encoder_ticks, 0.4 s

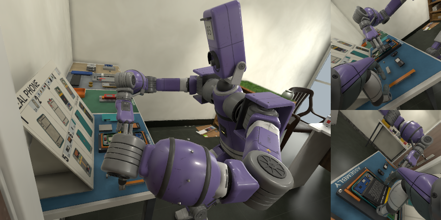R joints 110 31 -64 94 92 -73 -35, 544 -1 36, 14 2 -99, -1 100 2, 60, tips 15 8 124, 24 84 125, 7 83 125, -10 42 58. L joints 119 48 -78 71 120 -81 -68, 580 209 27, 0 -4 -100, 0 100 -4, 7, tips 17 -31 106, 18 -63 108, 6 -44 74, -10 -40 66. Torso joints 289. Base. Camera 643 568 442, -38 -82 -42, -93 34 17
3298,2395,1323,3118,3094,1221,1653,60,15,8,124,24,84,125,7,83,125,-10,42,58,3407,2592,1166,2859,3411,1124,1275,7,17,-31,106,18,-63,108,6,-44,74,-10,-40,66,289,0,0,2048

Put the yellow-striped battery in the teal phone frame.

3298,2395,1322,3118,3093,1221,1652,66,15,5,124,24,87,125,6,87,125,-10,42,59,3407,2592,1166,2859,3411,1124,1275,7,17,-31,106,18,-62,107,6,-44,74,-10,-40,65,289,0,0,2048
